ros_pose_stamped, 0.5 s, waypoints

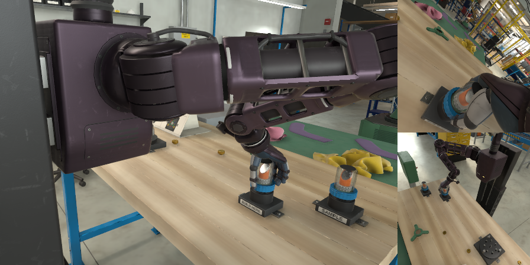R 399 -132 70, 0 0 -100, 98 -19 0, 51, tips 10 8 104, 17 73 105, 3 71 105, -10 65 102, -23 68 91. Base. Camera -154 -488 380, 65 70 -29, 74 -67 4
pose: {position: {x: 0.3993, y: -0.1316, z: 0.0698}, orientation: {x: 0.771, y: 0.637, z: 0.000, w: 0.000}}
gripper: {position: 0.0512}
thumb: {thumb_x: 0.0104, thumb_y: 0.0080, thumb_z: 0.1043}
index: {index_x: 0.0166, index_y: 0.0729, index_z: 0.1052}
middle: {middle_x: 0.0025, middle_y: 0.0708, middle_z: 0.1050}
ring: {ring_x: -0.0103, ring_y: 0.0651, ring_z: 0.1019}
little: {little_x: -0.0233, little_y: 0.0683, little_z: 0.0914}
base: {forward: 0.0000, left: 0.0000, turn_left: 0.000}

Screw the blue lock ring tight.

pose: {position: {x: 0.4014, y: -0.1294, z: 0.0702}, orientation: {x: 0.775, y: 0.633, z: -0.002, w: 0.000}}
gripper: {position: 0.0625}
thumb: {thumb_x: 0.0111, thumb_y: -0.0008, thumb_z: 0.1037}
index: {index_x: 0.0166, index_y: 0.0801, index_z: 0.1053}
middle: {middle_x: 0.0022, middle_y: 0.0779, middle_z: 0.1053}
ring: {ring_x: -0.0103, ring_y: 0.0739, ring_z: 0.1019}
little: {little_x: -0.0234, little_y: 0.0755, little_z: 0.0909}
